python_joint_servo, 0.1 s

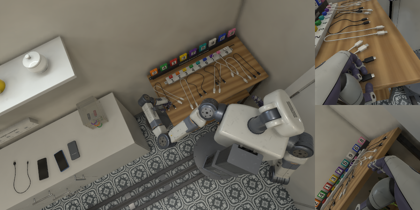R joints -25 12 -10 104 112 -45 -20, 346 -30 841, -3 100 2, 100 3 1, 96, tips 15 -12 123, 21 106 124, 4 106 125, -13 107 122, -28 104 102. L joints -49 25 64 93 95 -101 -67, 83 510 821, -20 -39 -90, -89 46 0, 10, tips 17 -29 107, 17 -65 108, 6 -44 74, -10 -40 66, -21 -39 60. Torso joints 723. Base. Camera -270 212 2256, 23 25 -94, 42 -90 -13
right.servo_j([-0.433, 0.208, -0.170, 1.809, 1.960, -0.779, -0.350])
right.gripper.move(0.096)
right.move_thumb(0.015, -0.012, 0.123)
right.move_index(0.021, 0.106, 0.124)
right.move_middle(0.004, 0.106, 0.125)
right.move_ring(-0.013, 0.107, 0.122)
right.move_little(-0.028, 0.104, 0.102)
left.servo_j([-0.847, 0.437, 1.109, 1.629, 1.657, -1.769, -1.171])
left.gripper.move(0.010)
left.move_thumb(0.017, -0.029, 0.107)
left.move_index(0.017, -0.065, 0.108)
left.move_middle(0.006, -0.044, 0.074)
left.move_ring(-0.010, -0.040, 0.066)
left.move_little(-0.021, -0.039, 0.060)
torso.move(0.723)
base.move(0.000, 0.000, 0.000)

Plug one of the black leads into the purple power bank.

left.servo_j([-0.857, 0.440, 1.121, 1.621, 1.663, -1.778, -1.179])
left.move_thumb(0.018, -0.029, 0.106)
left.move_ring(-0.009, -0.040, 0.066)
